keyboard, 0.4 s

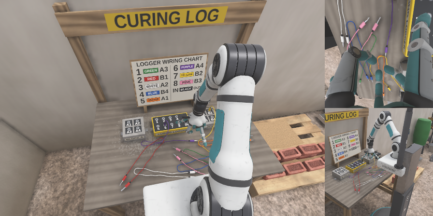R 190 810 501, -3 99 -16, 75 13 65, 25, tips 0 -21 133, 108 -35 133, 12 17 132, -12 17 133, -113 -37 129. Base. Camera 976, 0 76 64, 100 0 0

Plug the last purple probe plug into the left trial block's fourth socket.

> d2 f3 w15 i1 e31 l5
